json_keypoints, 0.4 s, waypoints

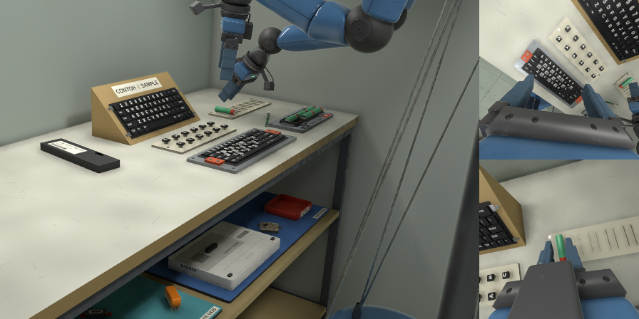R 630 -194 64, 59 -9 -80, -15 -99 0, 26. L 503 132 205, 12 -4 -99, 43 -90 9, 94. Base. Camera -15 1369 443, 33 -89 -32, -93 -37 7
{"right": {"points": [558.3, -183.6, 159.4, 633.1, -171.7, 63.6, 626.2, -217.1, 63.5]}, "left": {"points": [488.5, 136.5, 324.0, 527.2, 80.6, 209.8, 477.9, 183.0, 200.0]}, "base": [0.0, 0.0, 0.000]}

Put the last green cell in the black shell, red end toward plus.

{"right": {"points": [562.3, -185.1, 126.4, 636.9, -171.2, 30.7, 631.1, -216.7, 30.5]}, "left": {"points": [488.1, 136.7, 324.1, 526.8, 80.8, 209.9, 477.6, 183.1, 200.1]}, "base": [0.1, -0.1, 0.000]}
